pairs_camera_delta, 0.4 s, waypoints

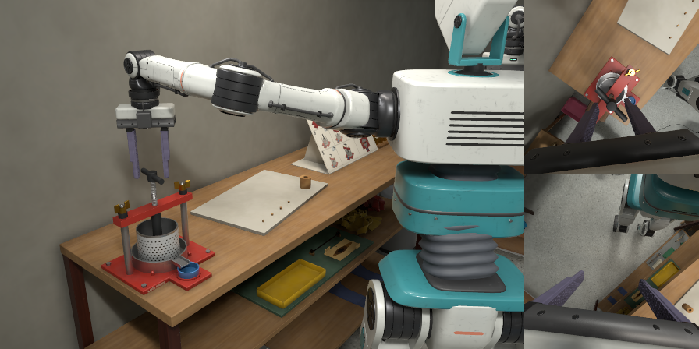R 671 -174 1286, 0 93 36, -100 -2 5, 128. L -270 -6 1109, 0 93 36, 100 -4 9, 60. Base. Camera 645, 0 -93 -36

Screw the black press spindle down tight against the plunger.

R: position x=+0 y=+0 z=+0 | L: position x=+21 y=-49 z=-21 grip=+8 | base forward=+0 left=+0 turn_left=+0.0
